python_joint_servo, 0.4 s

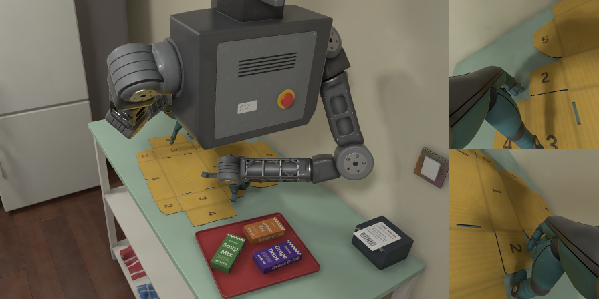R joints -35 13 -50 113 -61 -94 100, 159 -114 8, 1 -14 -99, 68 -73 10, 22, tips 16 21 107, 17 72 106, 6 43 73, -10 40 64. L joints 43 -2 -56 49 51 -56 -37, 549 -77 30, -5 14 -99, -31 94 15, 96, tips 15 10 124, 21 -102 125, 4 -104 125, -12 -104 122. Torso joints 615. Base. Camera -738 481 865, 73 -43 -53, -48 -87 5
right.servo_j([-0.608, 0.228, -0.880, 1.974, -1.056, -1.635, 1.737])
right.gripper.move(0.022)
right.move_thumb(0.016, 0.021, 0.107)
right.move_index(0.017, 0.072, 0.106)
right.move_middle(0.006, 0.043, 0.073)
right.move_ring(-0.010, 0.040, 0.064)
left.servo_j([0.751, -0.032, -0.985, 0.864, 0.893, -0.980, -0.643])
left.gripper.move(0.096)
left.move_thumb(0.015, 0.010, 0.124)
left.move_index(0.021, -0.102, 0.125)
left.move_middle(0.004, -0.104, 0.125)
left.move_ring(-0.012, -0.104, 0.122)
torso.move(0.615)
base.move(0.000, 0.000, 0.000)

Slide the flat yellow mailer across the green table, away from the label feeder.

right.servo_j([-0.565, 0.201, -0.924, 1.892, -1.074, -1.598, 1.717])
right.gripper.move(0.028)
right.move_thumb(0.016, 0.017, 0.107)
right.move_index(0.016, 0.077, 0.108)
right.move_middle(0.006, 0.043, 0.074)
right.move_ring(-0.010, 0.040, 0.067)
left.servo_j([0.766, 0.032, -1.059, 0.874, 0.986, -0.936, -0.661])
left.move_index(0.021, -0.103, 0.126)
left.move_ring(-0.013, -0.104, 0.122)
